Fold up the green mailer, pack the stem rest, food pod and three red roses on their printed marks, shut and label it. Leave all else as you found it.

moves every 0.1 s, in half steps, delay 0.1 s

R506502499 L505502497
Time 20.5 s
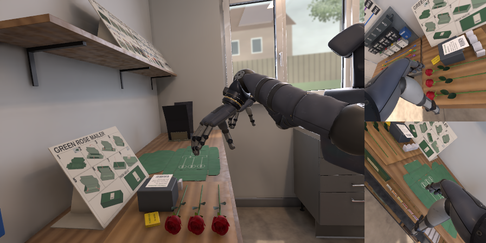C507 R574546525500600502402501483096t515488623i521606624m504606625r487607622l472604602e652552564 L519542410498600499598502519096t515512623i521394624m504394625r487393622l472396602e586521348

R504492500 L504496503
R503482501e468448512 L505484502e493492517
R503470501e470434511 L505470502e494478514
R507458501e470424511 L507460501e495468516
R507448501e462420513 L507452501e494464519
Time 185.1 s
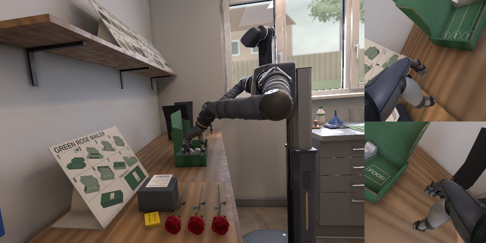C507 R535571647491600501401491514080t515499624i521594625m504594625r488594622l472595607e625487679 L505568485497599486580494440064t515493624i523414625m507414625r490459566l479461560e570510410

L456498403505468502500
L456498403505470502500
L456498403504470500500
L456498403503470501500
L456500403504470503500
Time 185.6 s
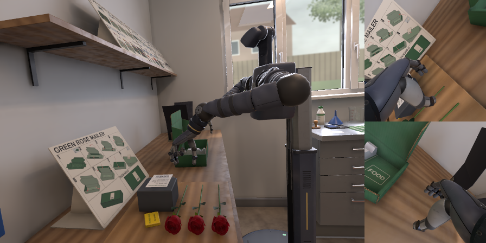C507 R535571646491600501401491514080t515499624i521594625m504594625r488594622l472595607e625487679 L493567458500600491594497466064t515493624i523414625m507414625r490459566l479461560e578501406

L458500402504470503500
L458502402504470503500
L457504405505468502500
L457506405505468502500
L456506403503470501500
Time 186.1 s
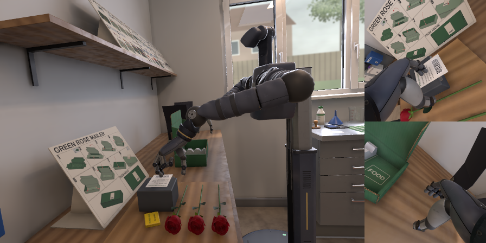C507 R535571646491600501401491514080t515499624i521594625m504594625r488594622l472595607e625487679 L481568431501600496600499495064t515493624i523414625m507414625r490459566l479461560e579501406

L456506403503470501500
L458508407504470503500e477516508
L461530412504472503500e472524512
L466546425503476501500e465530516
L482536457500486500500e481520510
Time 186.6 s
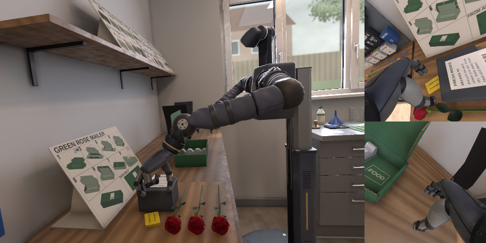C507 R535571646491600501401491514080t515499624i521594625m504594625r488594622l472595607e625487679 L470576405501600501597499523064t515493624i523414625m507413625r490459566l479461560e572507409

L494512488
hold
hold
hold
L500500500
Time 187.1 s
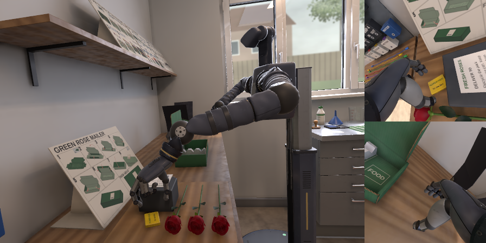C507 R535571647491600501401491514080t515499624i521594625m504594625r488594622l472595607e625487679 L470576405500600500597500524064t515493624i523414625m507413625r490459566l479461560e571508409

L496512500
L488534504
L485548506
L488548502500498500500
L494542501
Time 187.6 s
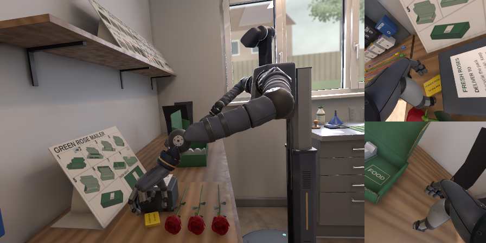C507 R535572647492600501401492514080t515499624i521594625m504594625r488594622l472595607e625487679 L467586406501600500597499525064t515493624i523414625m507413625r490459566l479461560e567513412

L500538500
L502528499
L500512500
L500502500
Lt500494500i500505500m500504500
Lt500493500i500506500m500505500
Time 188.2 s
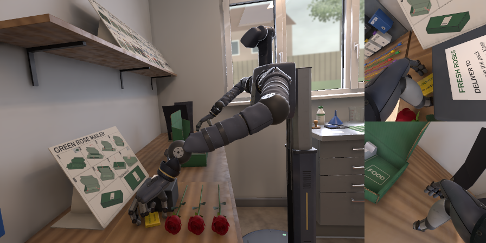C507 R535571647492600501401491514080t515499624i521594625m504594625r488594622l472595607e625487679 L467591406500600500597500525064t515492624i523414625m506414625r490459566l479461560e566516413

hold
Lt500495500i500505500m500505500
Lt500496500i500505500m500505500
Lt500496500m500505500
Lt500496500i500504500m500505500
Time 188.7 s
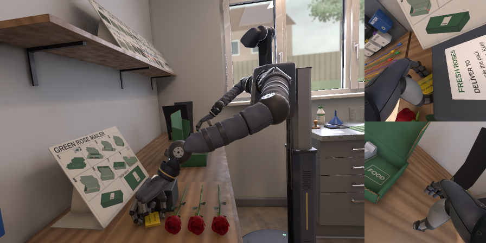C507 R535571647492600501401491514080t515499624i521594625m504594625r488594622l472595607e625487679 L467591406500600500597500525047t515484624i523424625m506421625r490459566l479461560e566516413

Lt500496500i500504500m500505500
Lt500496500i500504500m500505500
Lt500501500i500499500m500505500
Lt500496500i500501500m500501500
Lt500491499i500503500m500502499r500500498l500499498
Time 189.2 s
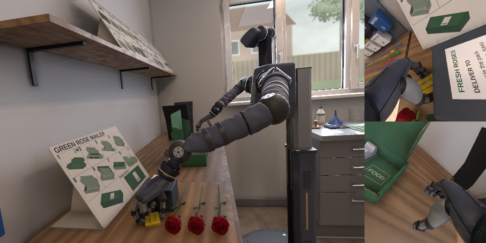C507 R535571647492600501401491514080t515499624i521594625m504594625r488594622l472595607e625487679 L467591406500600500597500525043t515484625i523426625m507426625r490459566l479461560e566516413

L500500500t501486498i500505499m500503499r500500497l501500497
L500490500t501488498l501499497
L500474500t501488498i500507499m499507499r500500497l501499497
L504454498r500500497
L511440499i499507499l500500498
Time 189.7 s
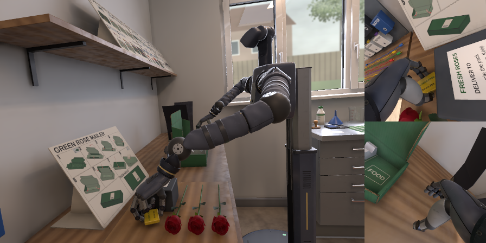C507 R535571646492600501401492514080t515499624i521594625m504594625r488594622l472595607e625487679 L467586406500600500597500525041t515481624i524426625m506426626r490459561l479460556e568513412

L515432499m500506498r500500497l500500498
L513436500
L506460499r500499497l500499498
L502488499
L500500500
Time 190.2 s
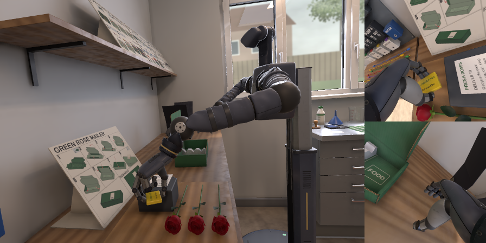C507 R535571647492600501401491514080t515499624i521594625m504594625r488594622l472595607e625487679 L470573405500600500597500525041t515482624i523426625m506426625r490459558l479459553e572507409

Lt500488498r499499499l500499498
L505496502
L536476513
L567458528500502500500r500499499
L573466557500506500500
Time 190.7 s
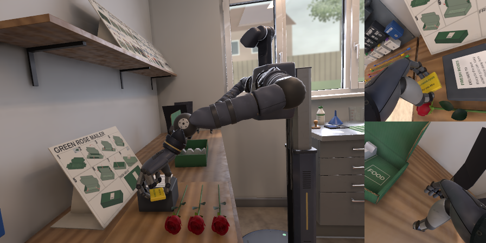C507 R535571646492600501401492514080t515499624i521594625m504594625r488594622l472595607e625487679 L479567410500600500597500524041t515482624i523426625m506426625r490458556l478458551e579500406

L562484585500508500500
L555494596502510499500
L548498597502510499500
L543502599502508499500
L536506603502506499500
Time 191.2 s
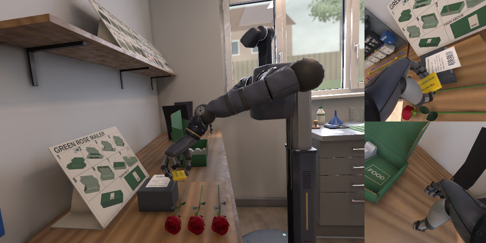C507 R535572647492600501401492514080t515499624i521594625m504594625r488594622l472595607e625487679 L492566434499600500599501516041t515482624i523426625m506426625r490457556l478458551e586493404

L532508605501504497500
L531508606499504498500
L530506604500506500500
L530506604502506499500
L530508604502504499500
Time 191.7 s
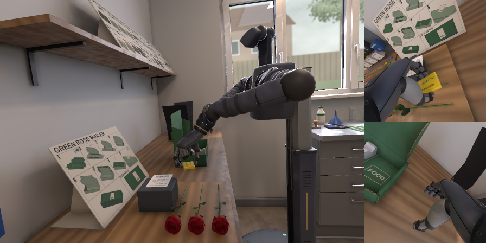C507 R535571647492600501401492514080t515499624i521594625m504594625r488594622l472595607e625487679 L500568463500600500599500512041t515482624i523426625m506426625r490457556l478458551e578502406

L530508604500504500500e446560526
L530508604500506500500e442564535
L530506604500506500500e437568544
L531506606499504498500e433574553
L528504605500504500500e431574567
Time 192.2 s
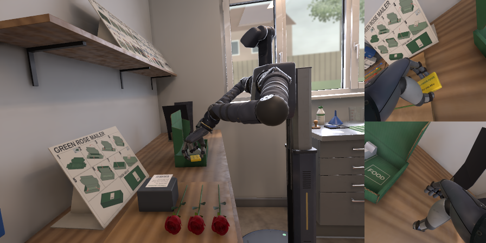C507 R535571646492600501401492514080t515499624i521594625m504594625r488594622l472595607e625487679 L509570492500600500600500507041t515482624i523426625m506426625r490457556l478458551e562521417

L522504606500506500500e433570578
L518502608500506500500e433564592
L516500609500506500500e437556599
L515500607500506500500e442548605
L515500607499506498500e449542606
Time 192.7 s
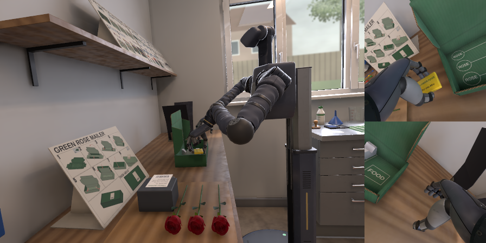C507 R535572647492600501401492514080t515499624i521594625m504594625r488594622l472595607e625487679 L514570525500600500600500501041t515482624i523426625m506426625r490457556l478458551e544538443

L515500607500508500500e458532610
L514500608500508500500e464524609
L511500607500506500500e472516610
L509502608502506499500e480510608
L506502607503506501500e487506604
